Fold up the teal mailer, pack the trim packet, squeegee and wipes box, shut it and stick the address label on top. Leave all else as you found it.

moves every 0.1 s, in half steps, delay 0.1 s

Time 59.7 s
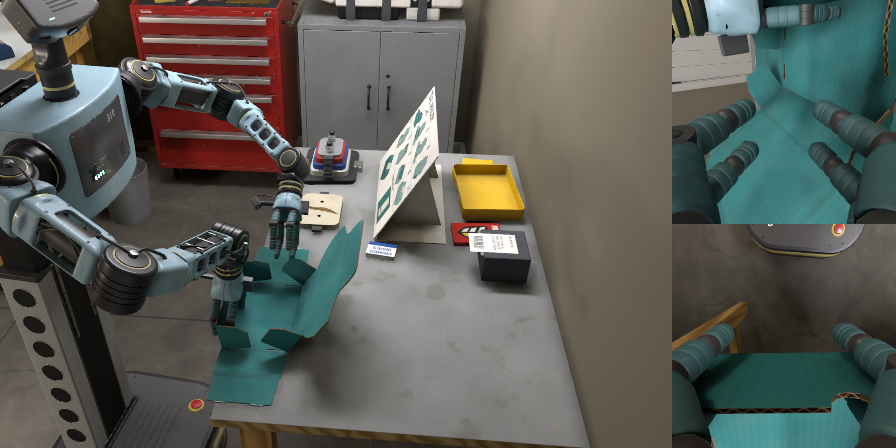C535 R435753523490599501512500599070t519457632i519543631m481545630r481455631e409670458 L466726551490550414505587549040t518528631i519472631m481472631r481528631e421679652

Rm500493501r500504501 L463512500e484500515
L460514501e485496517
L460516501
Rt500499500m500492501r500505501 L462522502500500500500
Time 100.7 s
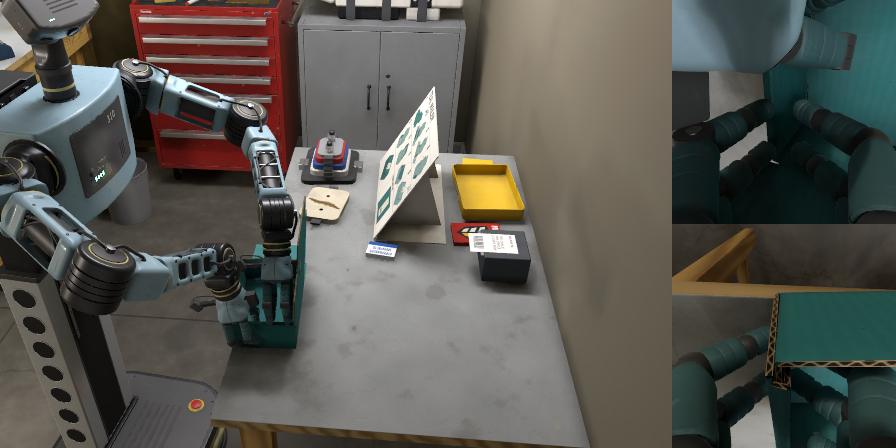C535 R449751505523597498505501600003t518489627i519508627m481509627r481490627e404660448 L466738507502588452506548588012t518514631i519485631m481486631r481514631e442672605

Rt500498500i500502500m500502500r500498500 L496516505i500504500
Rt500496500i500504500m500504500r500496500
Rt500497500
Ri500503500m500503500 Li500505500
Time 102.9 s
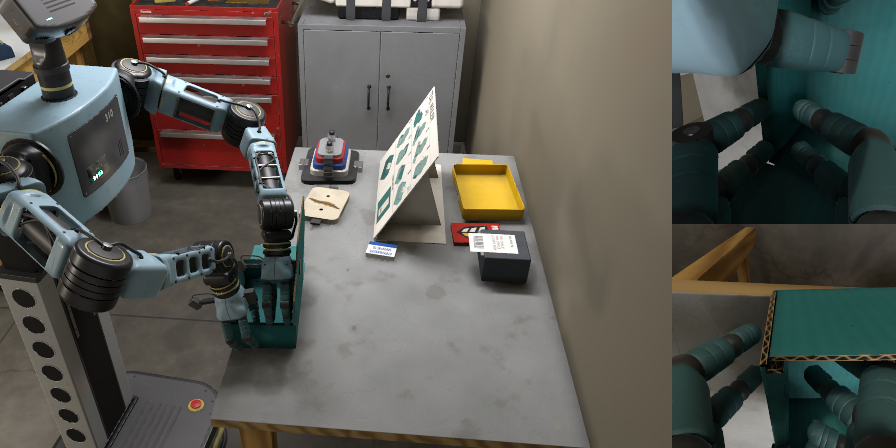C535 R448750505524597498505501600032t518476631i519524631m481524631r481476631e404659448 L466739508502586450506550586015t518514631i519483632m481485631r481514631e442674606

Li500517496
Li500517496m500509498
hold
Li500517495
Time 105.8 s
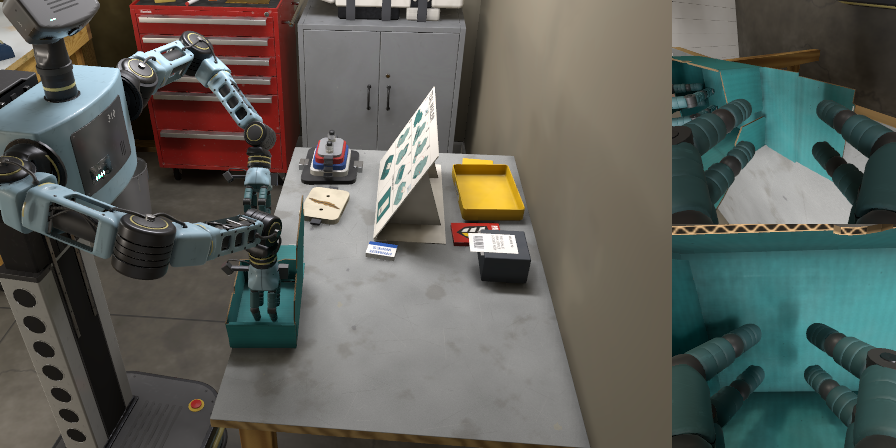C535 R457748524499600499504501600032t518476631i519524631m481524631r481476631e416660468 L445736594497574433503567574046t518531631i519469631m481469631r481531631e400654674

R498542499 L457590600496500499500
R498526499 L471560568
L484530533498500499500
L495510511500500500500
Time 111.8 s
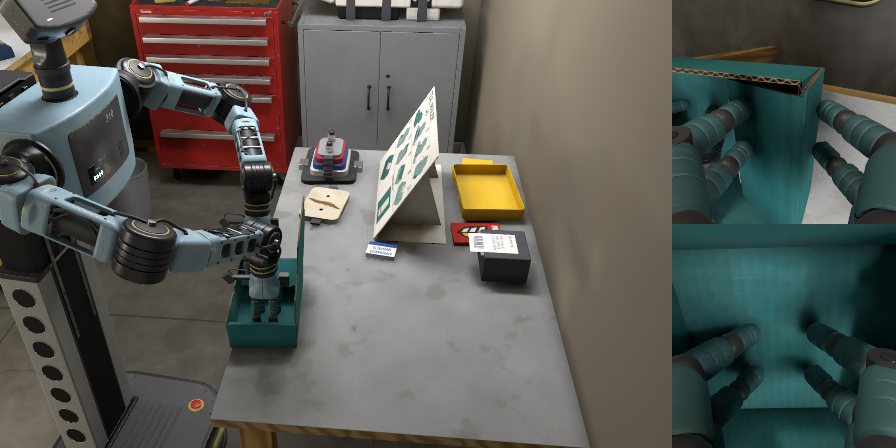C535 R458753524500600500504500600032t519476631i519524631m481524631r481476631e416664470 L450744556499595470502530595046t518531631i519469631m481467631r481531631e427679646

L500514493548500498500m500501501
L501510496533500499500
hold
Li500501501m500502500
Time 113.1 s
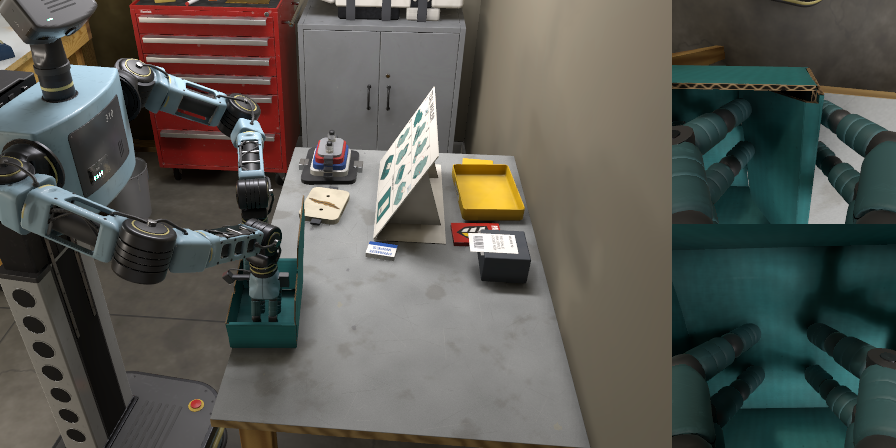C535 R458753524500600500504500600032t519476631i519524631m481524631r481476631e416664469 L450747556500600498502502600042t518527631i519469632m481468631r481526631e435681630

L501522508503500500500t500495499i500509498
L501518508t500496499i500507498m500506498r500493498
L500512507t500493498i500509498m500508498r500489497
Rm500510501r500499500 L500508507t500492499i500510498m500509498r500489498
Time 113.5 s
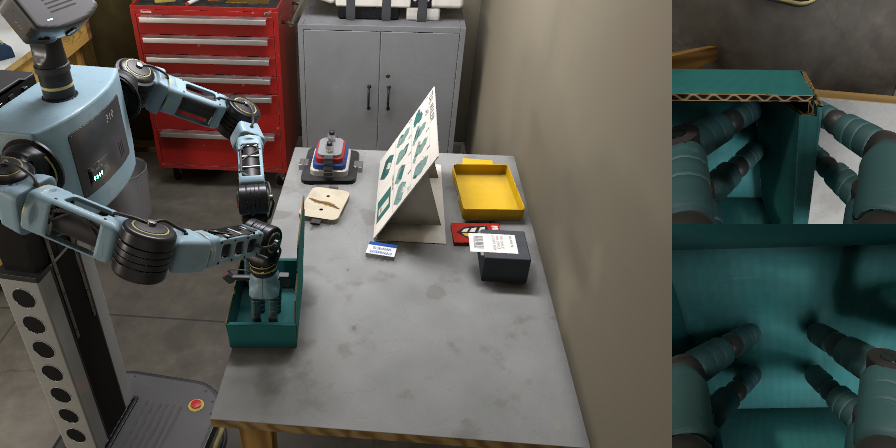C535 R458753524500600500504500600032t519476631i519524631m481524631r481473631e416664469 L450750557500600500502500600029t518522630i519477630m481477630r481521630e434681630

L500506507t500493499i500510498m500510498r500489497
Rr500501501 L499504509500500497500t500494499i500512497m500511497r500488497
L499504509499500492500t500494498i500513496m500512496r500488496
Rm500507502r500502501 L499502509500500483500t500493498i500514496m500513496r500487496
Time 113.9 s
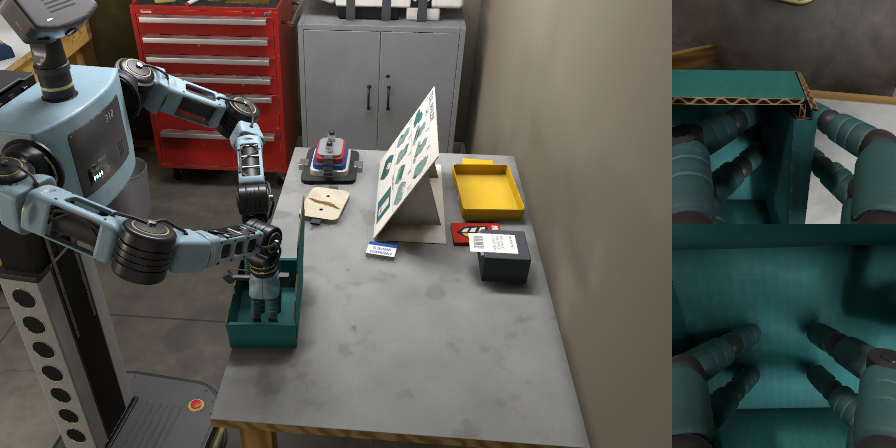C535 R458753524500600500504500600032t519476631i519525631m481527631r481473631e416664470 L450751558500600500502500600022t518518630i519480630m481480630r481517629e434682631

Rt500497501m500505502 L497502510500500476500i500516495m500514495r500487495
Ri500507502r500503500 L496500509501500471500t500493497i500517494m500516494r500486494
R497518500m500503501 L496500509499500470500t500493497i500519493m500517493r500485493
Rm500502501r500503500 L497500508502500474500t500492497i500520492m500518493r500484493
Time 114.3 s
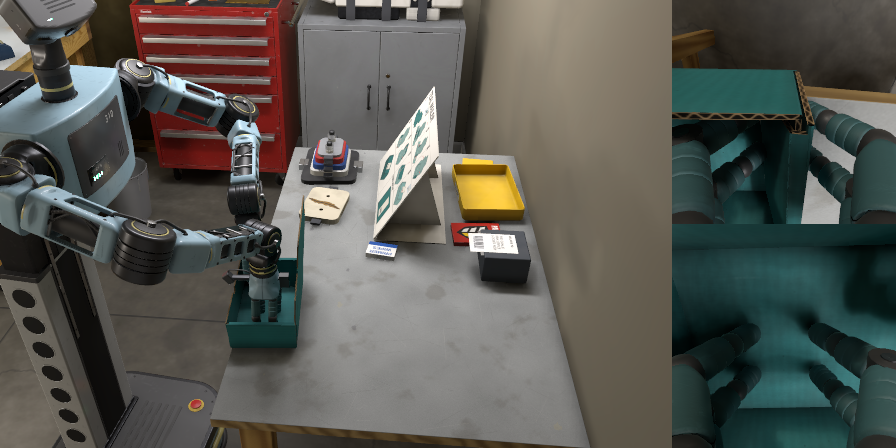C535 R458753524500600500504500600034t519476631i519525631m481528632r481474632e416664469 L450751558511599500502500600020t518516629i519480630m481480630r481516630e433682633

Rm500501501 L499498509500500480500t500492497i500522492m500518493r500483492
Ri500506502r500504500 Lt500491497i500522491m500519493r500482492
Rm500500501 Lt500491497i500521492m500518493r500481491
Rm500499500r500505499 L500500503501500496500t500492497m500516493r500482491
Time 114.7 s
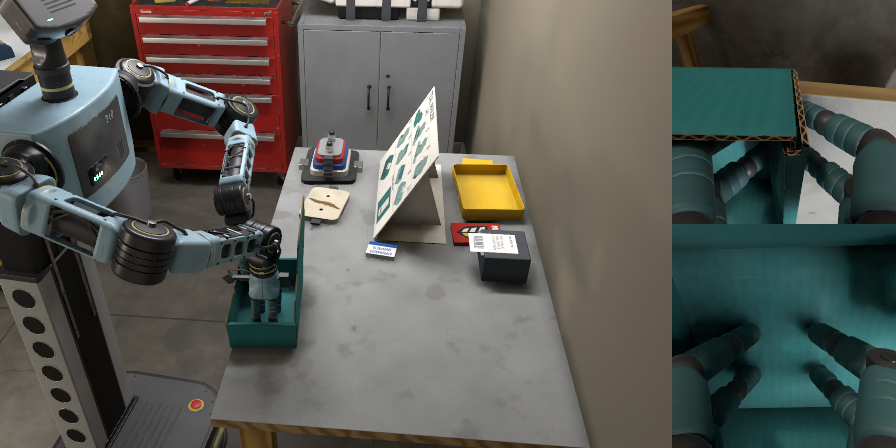C535 R458753524500600500504500600034t519476631i519525631m481528632r481473632e416664469 L450750559522597499502500600013t518514628i519484628m481485628r481513629e432682634

L500498500t500493497r500483491
Rt499498500m500499501r500505499 Lt500488496i500518492m500517492r500478489
Rt499499500m500499501r500501500 Lt500487496m500518491r500477488
R497516498t500507500i500497501m500493500r500505500 Lt500487495i500520490m500519490r500476487
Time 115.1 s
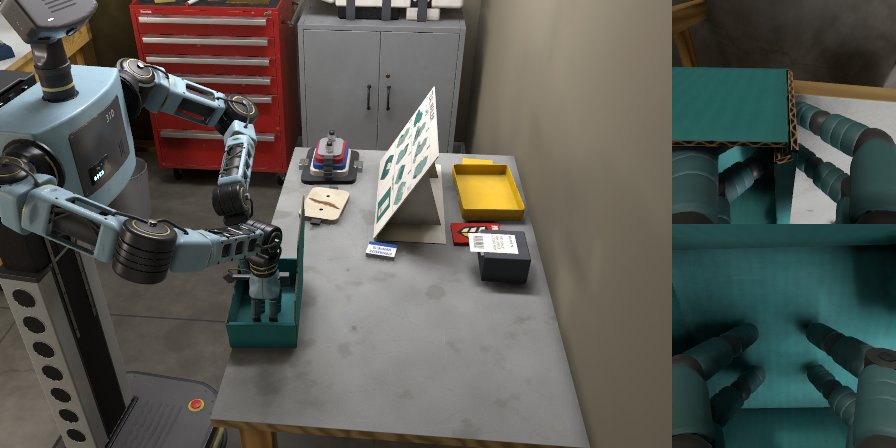C535 R458753524500600500504500600033t519474632i519524631m481526631r481478631e416664470 L450751559524597499502500600004t518510627i519490627m481490627r481510628e432682634

R497506498t500512500i500495500m500488500 L500502500t500487494i500521489m500521489r500475485
R500490497i500494499 L500504497500500500500t500486493i500523487m500522487r500475484
R508464503t500507499i500493499m500493499r500505500 Li500524487m500523487r500474483
R518436513503500500500t500503499i500494499m500493499r500504500 L498504499t500485492i500525485m500524485r500473482
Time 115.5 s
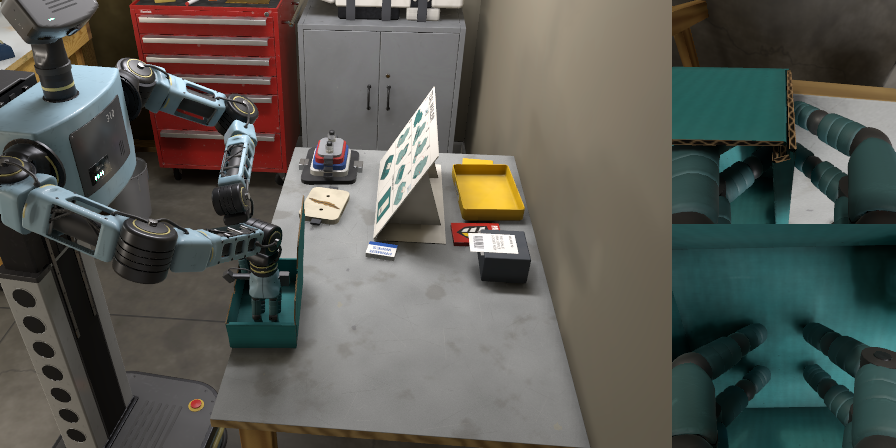C535 R458752524500600500504500600021t518483632i519520632m481521632r481482631e416664469 L450751559523597499502500600003t518509628i519490627m481490628r481509628e432682634

R528420543518498498500t500513495i500481493m500482492r500518493
R534422569536498499500t500522490i500470484m500469483r500530484e505482504 Lt500483491i500526484m500526484r500471480
R537430589548496498500t500503499i500494498m500494498r500506498
R534438599555496495500t500492503i500509504m500508504r500492504 Lt500482490i500528482m500528482r500469478
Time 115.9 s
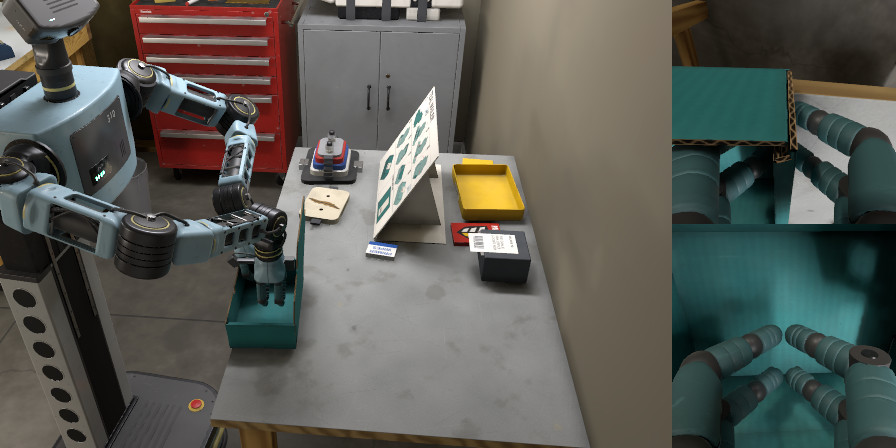C535 R461742529500600507503493600000t518494628i519505627m481506627r481494627e417660469 L450751559523597499502500600003t518509628i519490627m481490628r481509628e432682634

R529456610560496492500
R521478611559498491500i500507503 Lt500481489i500530480m500529480r500468476
R511500590543500492500 Lm500530479r500467475
R504516560 Lt500480488i500531478m500531478r500466474
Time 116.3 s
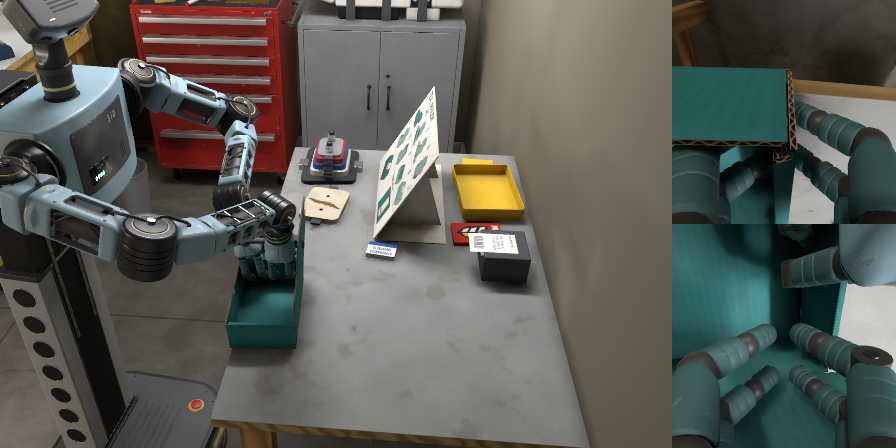C535 R467734547502593537501463593010t518487631i519513631m481512631r481488631e417664471 L450751559523597499502500600003t518509628i519490627m481490628r481509628e432682634

R501522530m500501500r500499500
R498524513 Lt500479487i500533476m500533476r500465471
R498522503
R497520498501500498500
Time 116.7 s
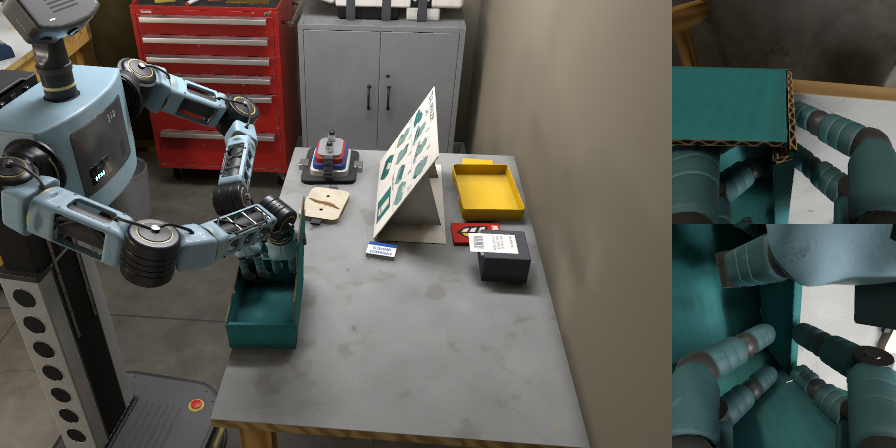C535 R468737555504589546500454589011t518486631i519514631m481514631r481486631e416668473 L450751559523597499502500600002t518509627i519490627m481490628r481508628e432682634

hold
hold
hold
R498510499i500498500 Lt500480488i500532477m500532477r500466473
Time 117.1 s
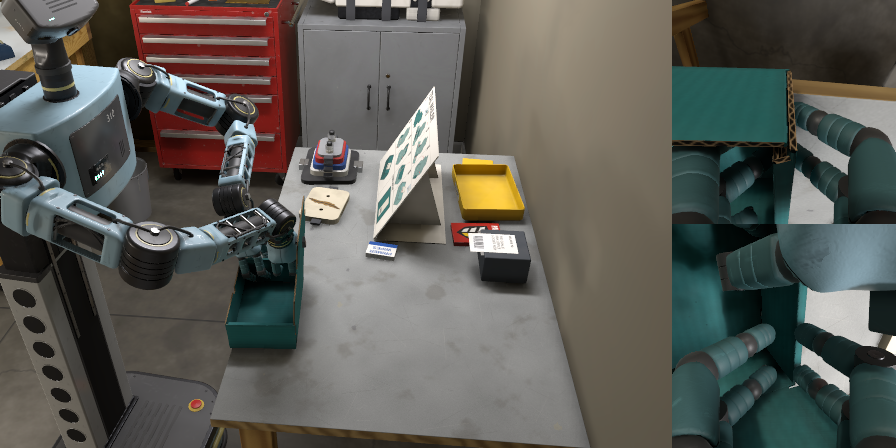C535 R467738555505588547500453588013t518486631i519516631m481515631r481486631e416669473 L450751559524597499502500600002t518509627i519490627m481490628r481508628e432682634

R498514499 L498502499t500490495i500517491m500517491r500482489
R498516499i500497500 L498500499t500501500i500499500m500499500r500501500
R497518498m500498500 Lt500502500i500498500m500498500r500502500
Lt500504500i500496500m500496500r500504500
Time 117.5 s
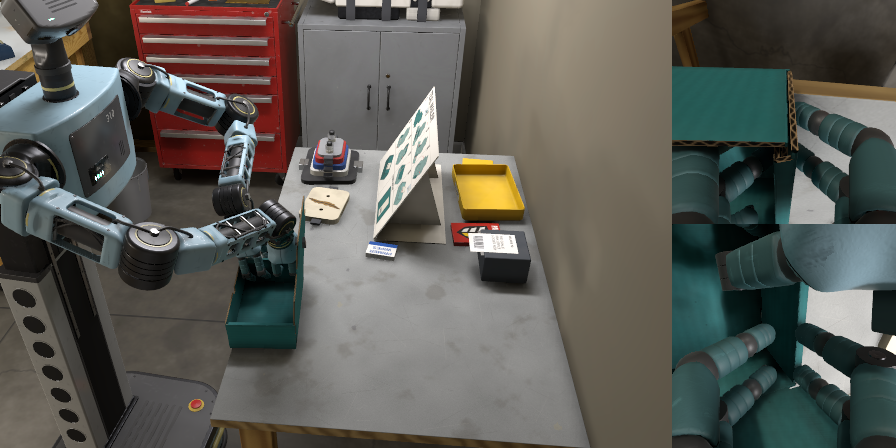C535 R467738554505588547500453588014t518486631i519516631m481515631r481486631e416670473 L450751559524597500502500600006t518511628i519489628m481488628r481510629e432682634

Ri500496501 Li500497500m500497500
R498516499i500495501
R498518499 Lt500502500r500504500
R497522498i500494500m500497499 Lt500504502i500496502m500496502r500506502
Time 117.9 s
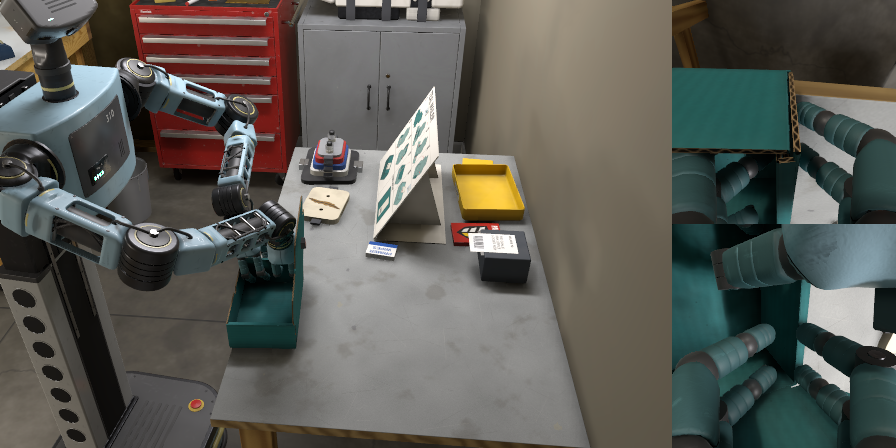C535 R467738554505588548500452588014t518486631i519517631m481516631r481486631e416670473 L450751559524597500502500600012t518514628i519486628m481485628r481513629e432682634

R498526496m500496499 Lt500505502i500495502m500496502r500506502
R498530496i500493499
R498534496i500492499
R498538496i500491499m500495499
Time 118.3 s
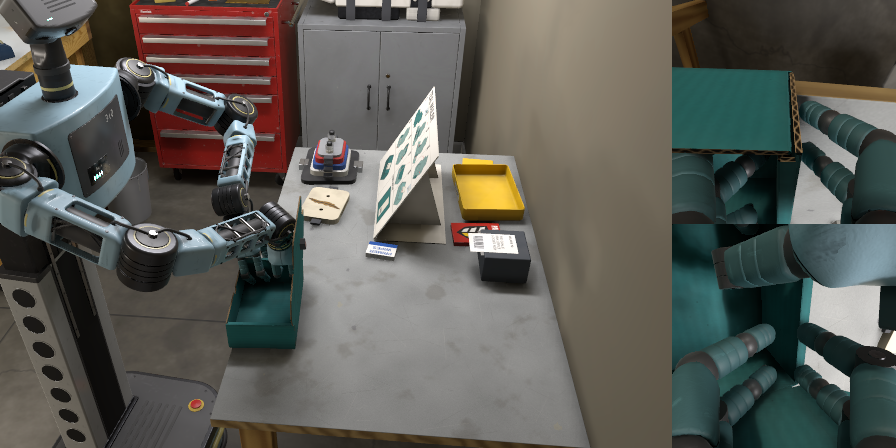C535 R467739554505587549500451587015t518486631i519517632m481516631r481486631e415670473 L450751559524597500502500600021t518519630i519482630m481482630r481519630e432682634

R498538496i500490499 Lm500499500
Ri500489499m500493499
Ri500487498m500491499
Rm500490498
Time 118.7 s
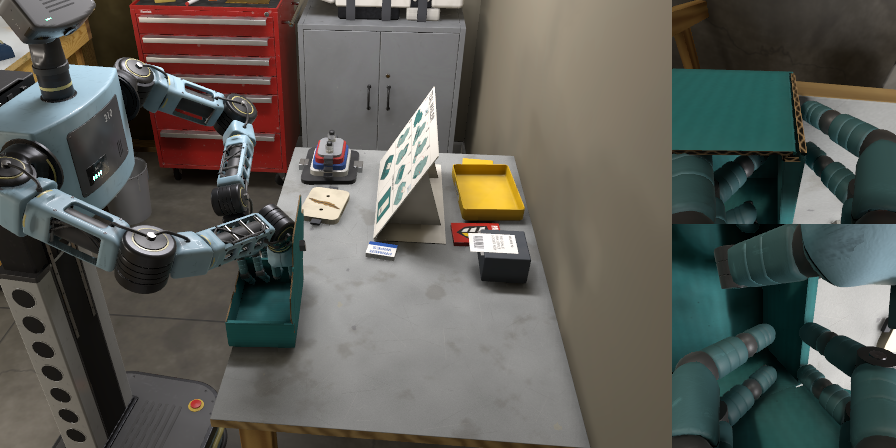C535 R467739554505587550500450587017t518486631i519519632m481519632r481486631e415671473 L450751559524597499502500600022t518519630i519481630m481481630r481519630e432682634

Ri500485497m500489498
Ri500484496m500488497
Ri500483496m500487497 Li500499501
Ri500482496m500486497
Ri500482495m500486497
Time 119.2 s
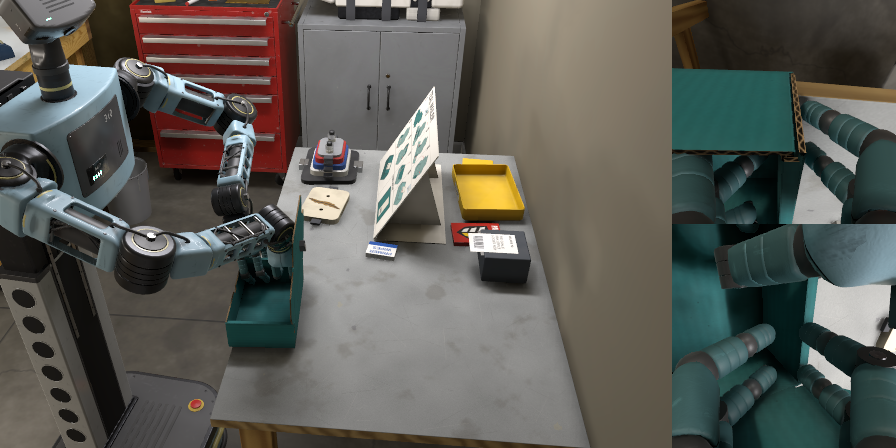C535 R467739554505586550500450587017t518486631i519519632m481518632r481486631e415671473 L450751559524597499502500600022t518519630i519481630m481481630r481519630e432682634

Ri500481495m500485497
Ri500481495 L503502502
Ri500480494m500485496 L504502505
Rm500485496
Ri500480494m500485496 L503502502i500501499
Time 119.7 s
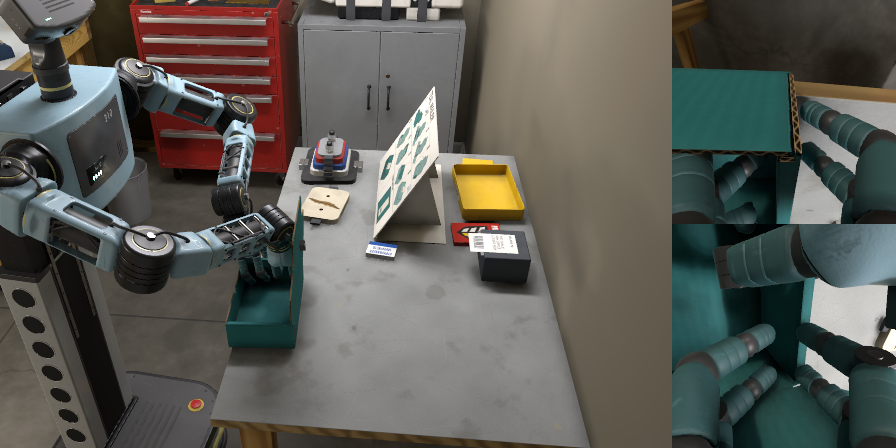C535 R467739554506586550499450586014t518486631i519517632m481516631r481486631e415671473 L450751559524597500501500600023t518519630i519480631m481481630r481519630e432682634

Ri500480494m500485496
hold
hold
Ri500481494
R498526496t500493500i500489496m500495498r500493500e506496512
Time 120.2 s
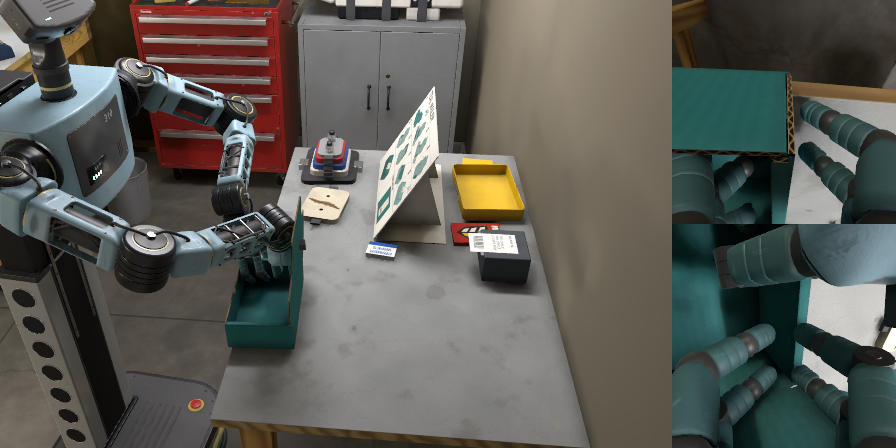C535 R467739554505586550500450587012t518486631i519515631m481514631r481486631e415671473 L450751560524597500502500600022t518519630i519481630m481481630r481519630e432682634

R497502498i500490496m500496498e508484506
R497484498i500491496m500498498e509476501
R498470496i500492496m500498498
R495456466489500502500i500494497m500501499 Lt500502501i500499501m500499500r500501500
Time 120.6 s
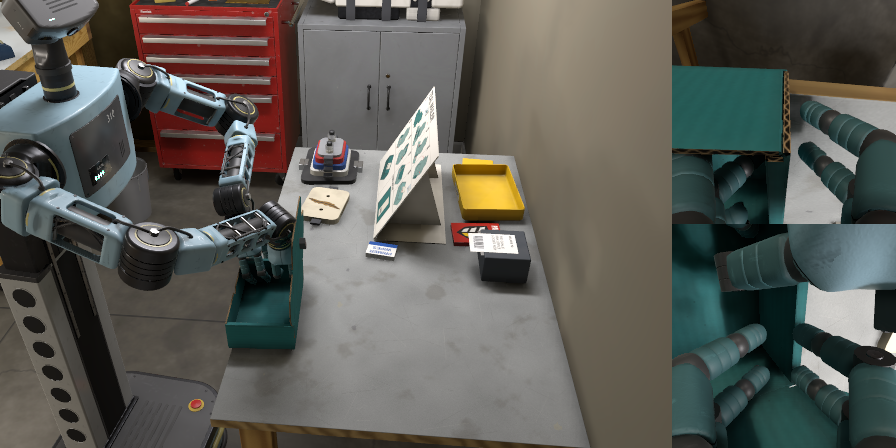C535 R468738554505588548500452588017t518480631i519512630m481513630r481480631e416670473 L451751560523597499502500600022t518519630i519481630m481481630r481519630e432682634

R490448421476500505500i500502500m500506501r500499500 Li500498501m500499501r500502500
R476452379465500504500i500510503m500508502 Lm500498501
R456464357457502498500i500511503e477434422 Lt500501501
R437476348451504489500i500509502e464428410 Li500499500
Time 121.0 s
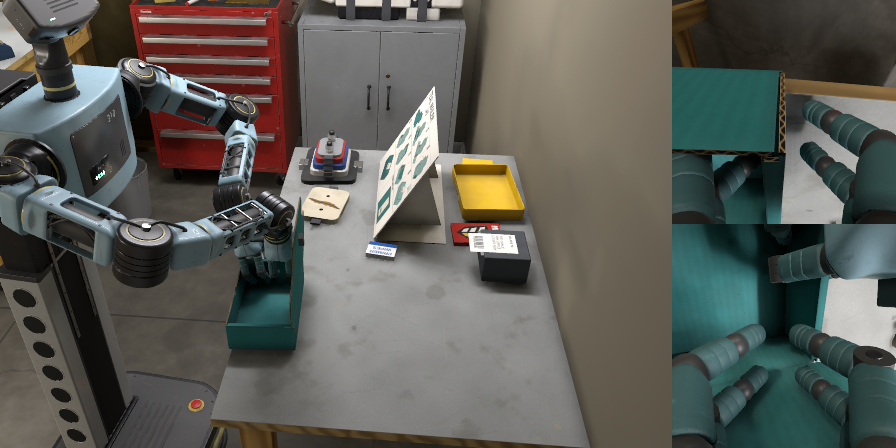C535 R466731542504593537501463593018t518479631i519514629m481518630r481479631e415663467 L450751560524597499502500600025t518521631i519480631m481479631r481521630e432682634

R423482348450504481500
R419496350452506475500 Li500499500
R421518354457506471500m500501500 Lt500501500
R438540381467504474500 Lm500499500r500501501
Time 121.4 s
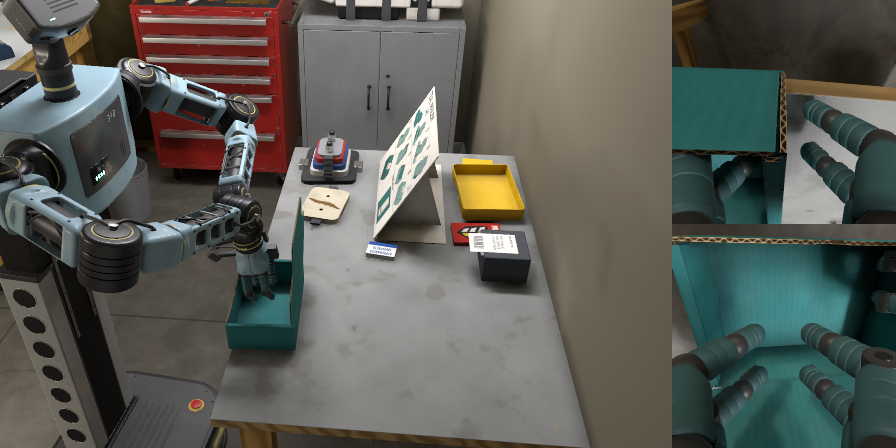C535 R455729517515598511501488599025t518479631i519520631m481520631r481479631e408653452 L450751559524597499502500600026t518521631i519479631m481479631r481521630e432682634

R459558423i500501500
R480568463489502492500
R492574487e507530510
R497572498 Le505496496
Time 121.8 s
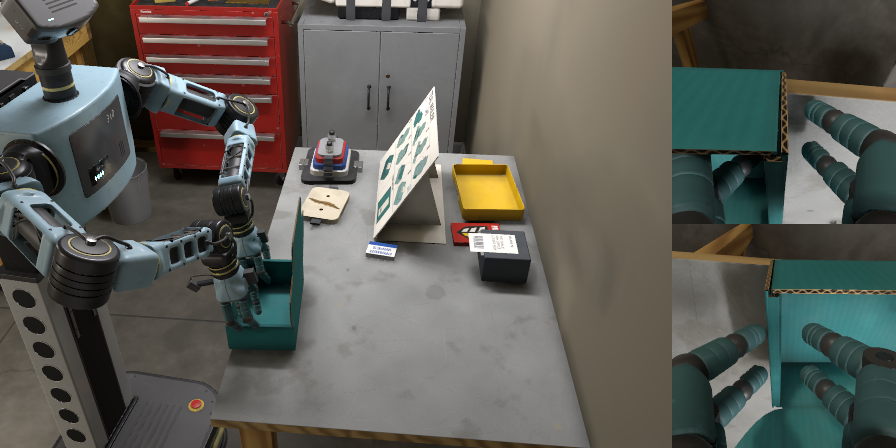C535 R449738505524597500502499600026t518479631i519521631m481521631r481479631e401653444 L450751559524597500502500600027t518522631i519479631m481478631r481522631e432682634

R497564500
R497548500
hold
R497512500
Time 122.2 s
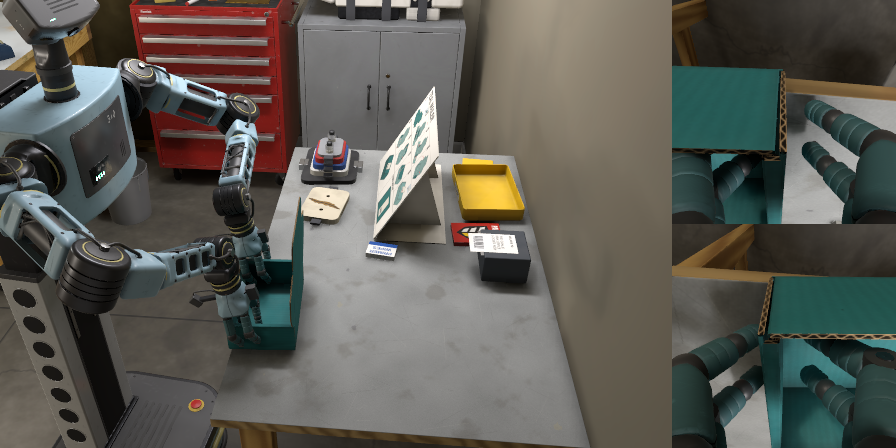C535 R449747505524597499502500600026t518479631i519521631m481521631r481479631e403658446 L450751559524597500502500600028t518522631i519479631m481478631r481522631e432682634

hold
hold
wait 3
R494498501 L494498501
hold
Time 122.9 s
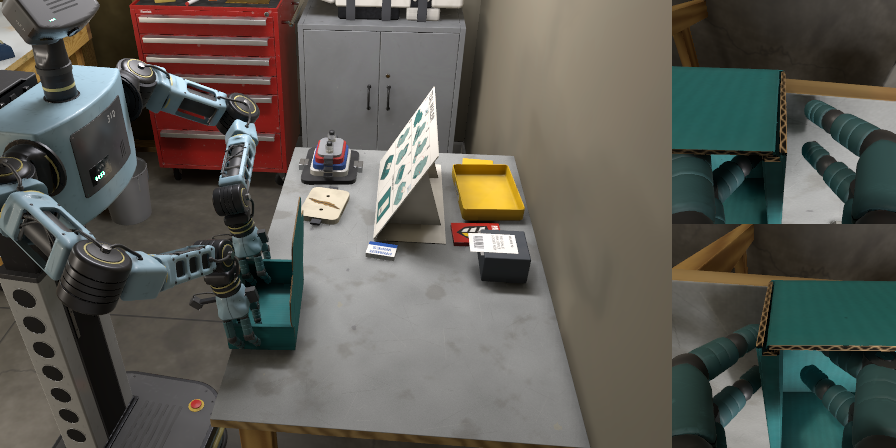C535 R449748505524597499502500600026t518479631i519521631m481521631r481479631e403659446 L450751559524597500502500600028t518522631i519479631m481478631r481522631e432681634

L494498501
hold
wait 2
Rt500504500i500496500m500495500r500505500 Lt500494500i500504501m500505500r500494500
hold
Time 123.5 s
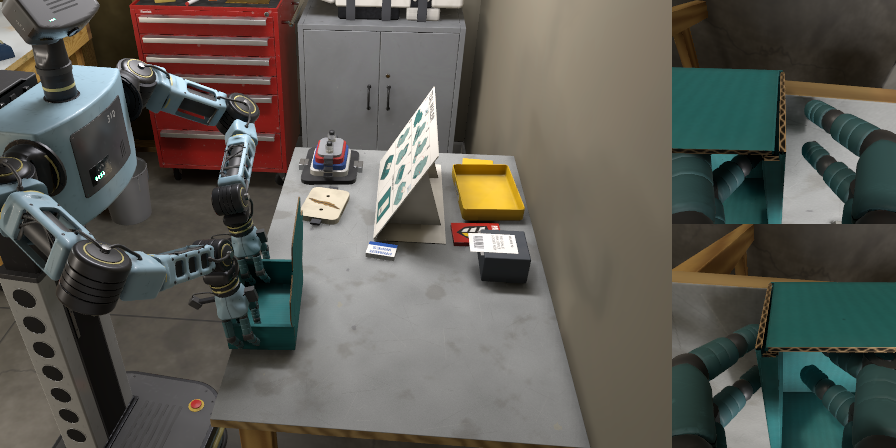C535 R449748505524597499502500600026t518479631i519521631m481521631r481479631e403659446 L450751559524597500502500600028t518522631i519479631m481478631r481522631e432682634

Rt500504500i500496500m500495500r500505500 Li500504500m500505500r500494500
Rt500504500i500496500m500495500r500505500 Lt500494500i500506500m500505500r500494500
Rt500504500i500496500m500495500r500505500 Lt501494500i500506500m500505500r500494500
Rt500504500i500496500m500495500r500505500 Lt501494500m500505500r500494500
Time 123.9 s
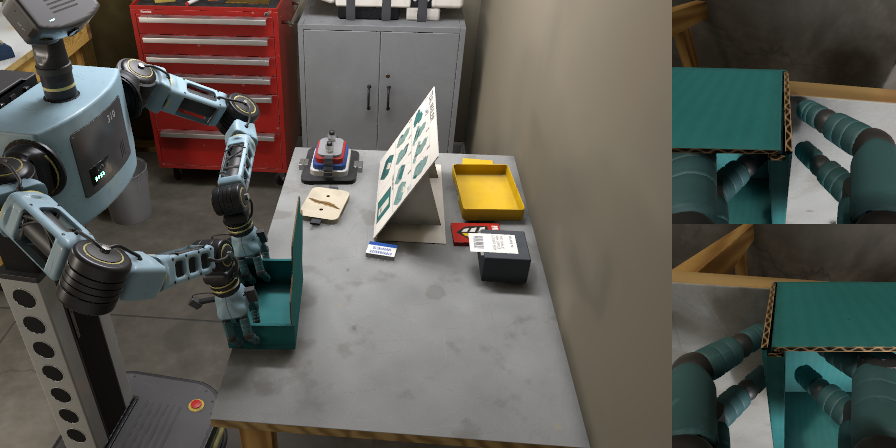C535 R449748505524597499502500600017t518484631i519517631m481516631r481484631e403659446 L450751559524597500502500600017t518516631i519483631m481483631r481516631e432682634

Rt500504500i500496500m500495500r500505500 Lt500494500i500506500m500505500r500494500
Rt500504500i500496500m500495500r500501500 Lt500499500i500506500m500505500r500494500
Rt500499500i500496500m500495500 Lt500497499i500503499m500503499r500496499
Ri500496501m500500499 Lt500491495i500512494m500512494r500487493
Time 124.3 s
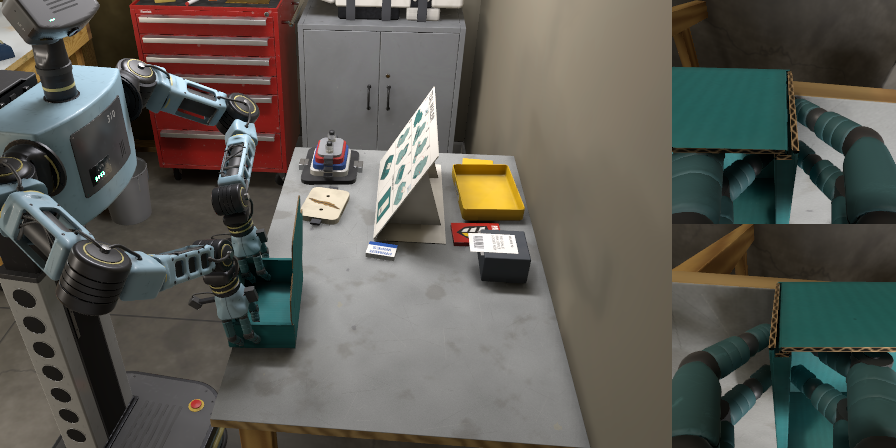C535 R449748505524597499502500600009t518488631i519512631m481511631r481487632e403659446 L450751560524597500502500600007t519511632i519488632m481488632r481511632e432681634

Rt500503499i500498499m500496498r500505498 Lt500484492i500520489m500520489r500478488
Rt500511496i500490495m500487494r500515494 Lt500482491i500525486m500525486r500475485
Rt500517493i500481489m500478489r500524488 Lt500484492m500524487
Rt500518491i500478487m500475486r500527485
Rt500517492r500526486
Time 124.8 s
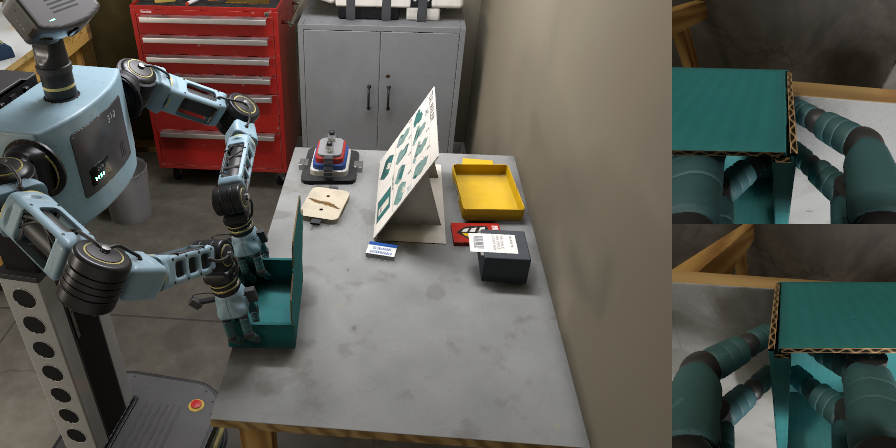C535 R449748505524597499502500600004t518489631i519509630m481509631r481488631e403659446 L450751560523597500502500600003t519509631i519490631m481489630r481509631e432682634

Rt500516492i500479488
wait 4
R499496502 L498496499
R499486502 L498486499
R516478499500508500500 L514480498500504500500
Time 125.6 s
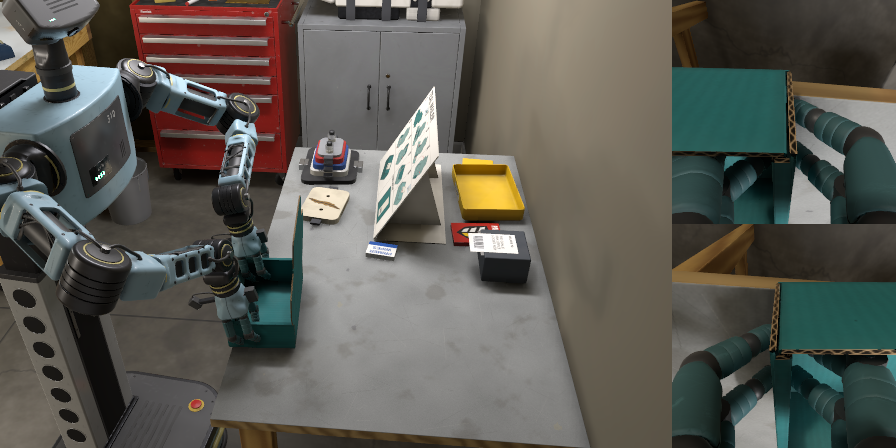C535 R449748505524597499502501600004t518489630i519509630m481508631r481489631e403659446 L450751560523597500502500600003t519509631i519490631m481489630r481509631e432681634

R562476493500526500500 L555480493500512500500
R590478491500538500500 L597484489500522500500
R579484493500534500500r500524487 L627486485500530500500
R547490497i500481489r500522488 L621490486500530500500
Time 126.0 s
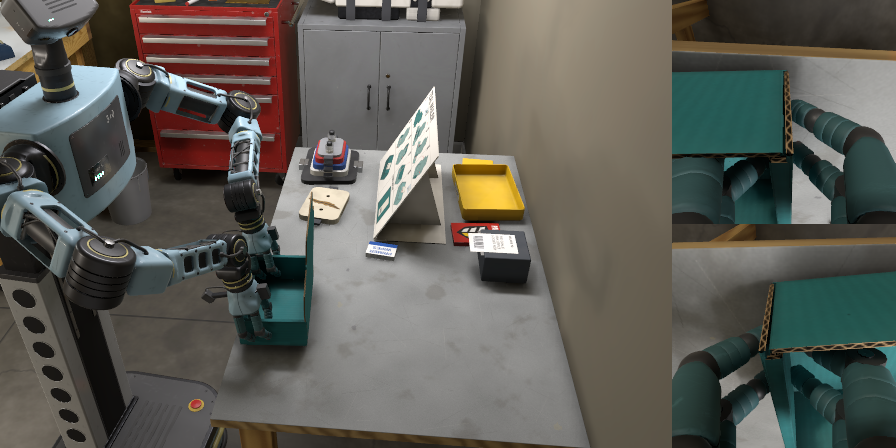C535 R458745503524597496514501599004t518488631i519507629m481510631r481491630e405658448 L459748558523597498508500600003t519509630i519489631m481490630r481510631e434679634

L584490489500522497500
hold
hold
hold
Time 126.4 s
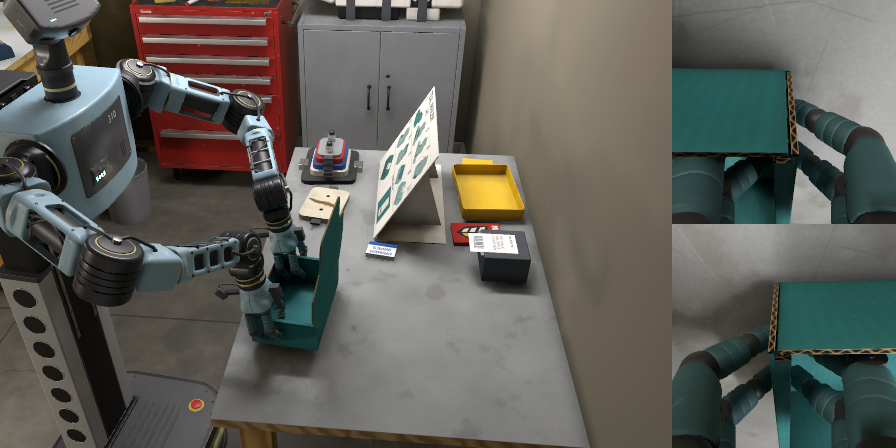C535 R462744503524597494521501598004t518489630i519509630m481509631r481489631e407658451 L472747557522597496519500598003t519509630i519490631m481490630r481509631e437677630

hold
hold
Ri500479489r500524487 B502501498
B508507490
